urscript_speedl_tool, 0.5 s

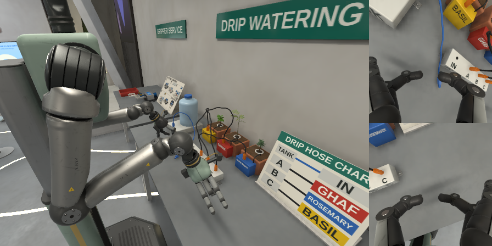R 84 514 470, 45 89 7, 16 -1 -99, 28, tips 0 -23 129, 23 103 129, 0 22 131, -23 101 131. L -97 550 915, 53 84 13, 73 -37 -57, 28, tips 0 24 129, 23 -102 129, 0 -22 130, -23 -102 129. Base. Camera 1452, -1 46 89, 100 3 0

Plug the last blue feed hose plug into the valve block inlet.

speedl(in_tool([0.001, 0.000, 0.002, 0.00, 0.00, 0.00]), a=5) # right
rq_move(198) # right
set_thumb([0.000, 0.000, 0.000]) # right
set_index([0.000, 0.000, 0.000]) # right
set_middle([0.000, 0.000, 0.000]) # right
set_ring([0.000, 0.000, 0.000]) # right
speedl(in_tool([-0.130, 0.082, 0.096, 0.67, -0.78, -0.04]), a=5) # left
rq_move(199) # left
set_thumb([0.000, 0.000, 0.000]) # left
set_index([0.000, 0.000, 0.000]) # left
set_middle([0.000, 0.000, 0.000]) # left
set_ring([0.000, 0.000, 0.000]) # left
set_base([0.000, 0.000, 0.000])
